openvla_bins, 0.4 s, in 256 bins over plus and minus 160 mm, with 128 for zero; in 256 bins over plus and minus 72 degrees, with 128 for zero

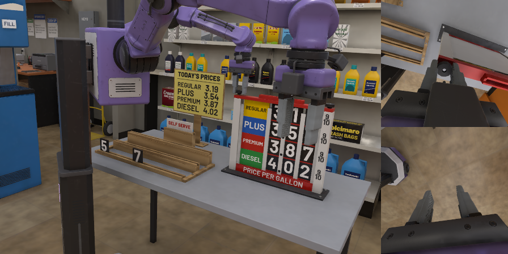R 199 13 629, -4 96 26, 65 22 -73, 47. L 202 -149 1386, -5 96 26, 89 16 -43, 29. Base. Camera 558, 4 -96 -26

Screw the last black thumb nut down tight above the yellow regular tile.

128 128 128 128 128 128 128 128 129 129 127 161 137 57 128 128 128
